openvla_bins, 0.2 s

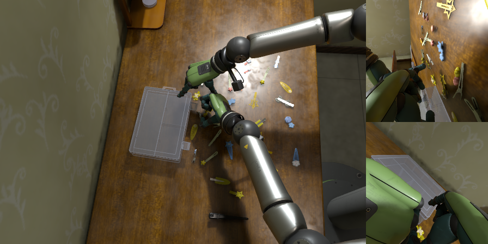R 44 -95 1069, -6 43 90, -99 10 -11, 72, tips 15 -14 122, 16 103 124, 6 43 74, -10 40 66, -22 39 60. L 60 -35 1050, -70 13 70, -16 93 -34, 29, tips 16 -16 107, 16 -77 107, 6 -43 74, -10 -40 66, -21 -39 59. Camera 1777, -7 -36 -93

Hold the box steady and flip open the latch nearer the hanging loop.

125 121 110 128 128 128 178 128 128 128 128 128 128 128 128 128 128 128 128 128 128 128 139 144 100 128 128 128 77 128 128 128 128 128 128 128 128 128 128 128 128 128 128 128
